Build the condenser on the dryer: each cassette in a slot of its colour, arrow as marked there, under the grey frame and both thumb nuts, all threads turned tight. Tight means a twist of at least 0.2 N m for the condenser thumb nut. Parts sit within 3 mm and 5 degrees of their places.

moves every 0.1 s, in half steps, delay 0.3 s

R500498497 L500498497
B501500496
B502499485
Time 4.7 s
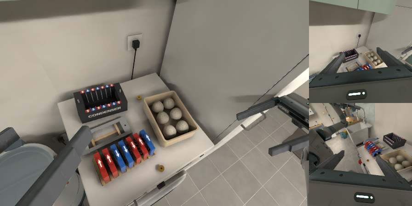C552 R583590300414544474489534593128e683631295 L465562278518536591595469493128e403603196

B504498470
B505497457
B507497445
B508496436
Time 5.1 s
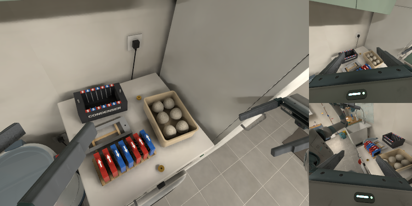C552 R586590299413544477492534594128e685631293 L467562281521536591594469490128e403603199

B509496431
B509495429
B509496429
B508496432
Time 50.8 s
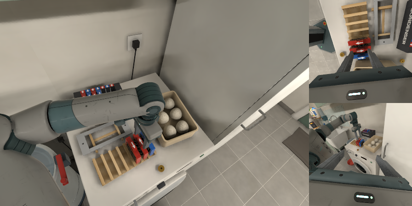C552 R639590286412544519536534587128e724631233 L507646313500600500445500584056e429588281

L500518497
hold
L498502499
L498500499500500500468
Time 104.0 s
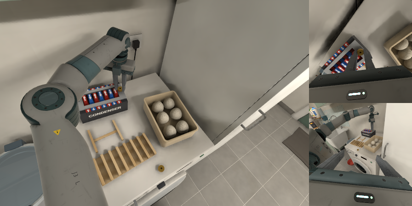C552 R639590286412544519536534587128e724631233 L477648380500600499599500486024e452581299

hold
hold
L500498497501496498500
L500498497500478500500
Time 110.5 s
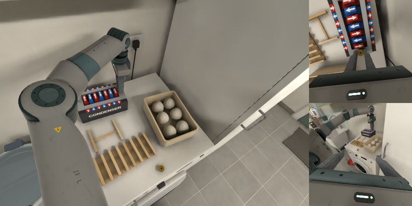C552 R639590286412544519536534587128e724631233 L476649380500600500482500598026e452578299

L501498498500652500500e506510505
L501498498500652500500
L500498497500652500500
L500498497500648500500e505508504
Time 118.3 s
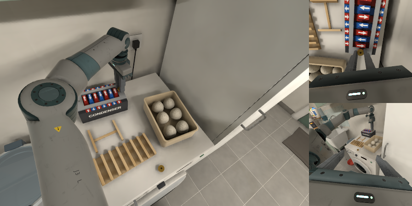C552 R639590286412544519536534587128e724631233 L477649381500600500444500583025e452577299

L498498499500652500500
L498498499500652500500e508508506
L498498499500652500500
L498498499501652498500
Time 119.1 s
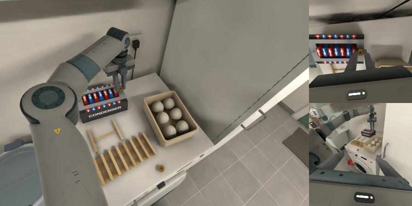C552 R639590286412544519536534587128e724631233 L477649380500600499587500548025e452580299

L498498499501536498500
hold
hold
hold
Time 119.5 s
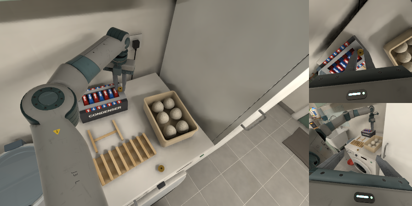C552 R639590286412544519536534587128e724631233 L477649381500600500599500489025e452581299

hold
L500498497500498500510
L500498497500498500509
hold
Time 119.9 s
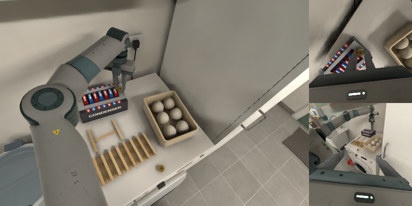C552 R639590286412544519536534587128e724631233 L477649381500600500598500482025e451581299

hold
L498498496500496500500
L497498497500476500500
L498498499500448500500e509498505
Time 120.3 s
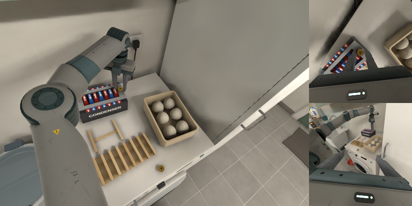C552 R639590287412544519536534587128e724631233 L477649381500600500599500483034e452581299

L498498499500412500500
L500498497500382500500e507492503
L500498497500364500500
L500498497500354500500
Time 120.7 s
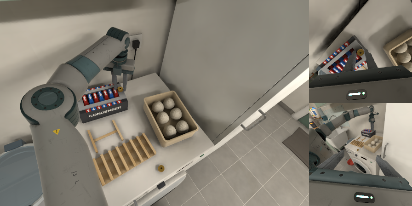C552 R639590286412544519536534587128e724631233 L477649381500600500600500499034e452581299

L500498497500350500500e506496502
L498498499500350500500
L498498499500350500500e509490505
L498498496500350500500
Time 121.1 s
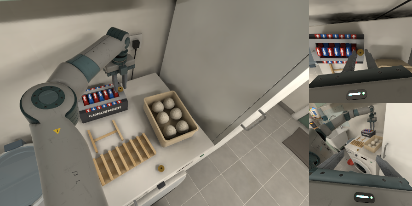C552 R639590286412544519536534587128e724631233 L477649381500600500575500566034e452580299

L498498496500348500500
L498498496500348500500e506490502
L497498497499348502500
L498498499499350502500
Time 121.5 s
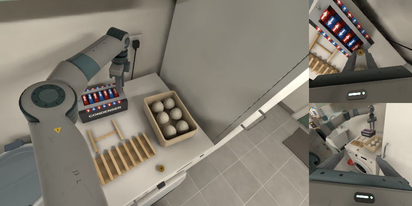C552 R639590286412544519536535587128e724631233 L477649381501600500492500600034e452578299

L500498497500350500500e509492505
L500498497500350500500
L498498496500348500500
L498498496500348500500e509492505
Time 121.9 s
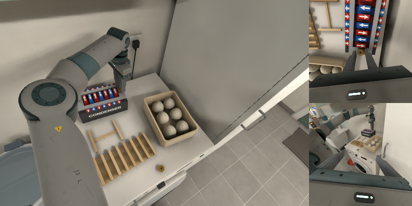C552 R639590286412544519536534587128e724631233 L477649381500600500427500569034e452577299

L497498497500348500500
L498498499500348500500e512488504
L498498499500350500500
L500498497500350500500
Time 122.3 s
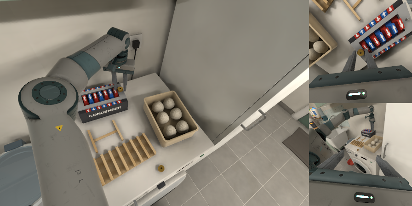C552 R639590286412544519536534587128e724631233 L477649381500600500402500482034e453575299

L500498497500350500500e510490503
L500498497500348500500
L500498497500348500500e513484503
L500498497500348500500
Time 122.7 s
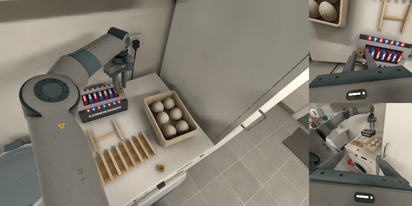C552 R639590286412544519536534587128e724631233 L477649381500600500438500421034e454573299

L498498496500350500500
L497498497500354500500e512486502
L497496497500372500500
L497498497500396500500
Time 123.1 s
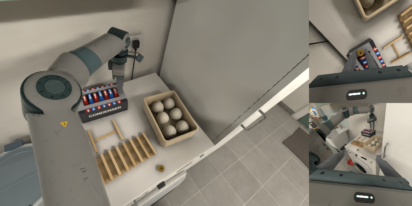C552 R639590286412544519536534587128e724631233 L477649381500600500517500401034e455571299

L500498497500432500500
L500498497
hold
L498498499502496501478
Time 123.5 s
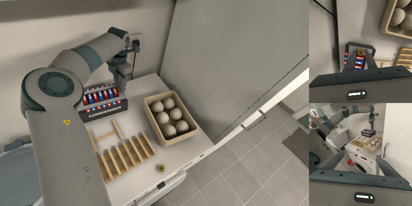C552 R639590286412544519536534587128e724631233 L477648381500600500575499434034e456568299

hold
hold
L497498497500500500500
L497498497500504500500
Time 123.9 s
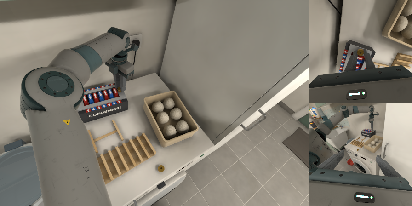C552 R639590286412544519536534587128e724631233 L477648381500600500581500442025e456568299

L497498497500524500500
L498498499500550500500
L498498499500586500500
L498498499501616498500e500512503
L498498499501636498500
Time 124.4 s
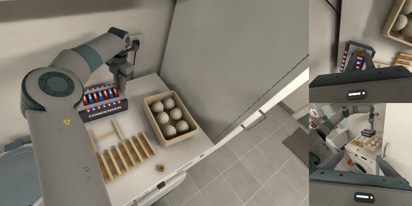C552 R639590286412544519536535587128e724631233 L477648381500600500578500437025e456568299

L498498499501646498500
L497498497500650500500
L498498499500652500500e500518503
L498498499501652498500
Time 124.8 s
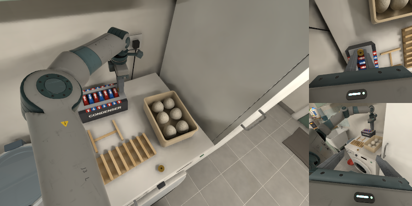C552 R639590286412544519536534587128e724631233 L477648381500600500527500404025e455570299

L498498499501652498500
L498498499500652500500e502516504
L498498499500652500500
L498498499501652498500e503510505
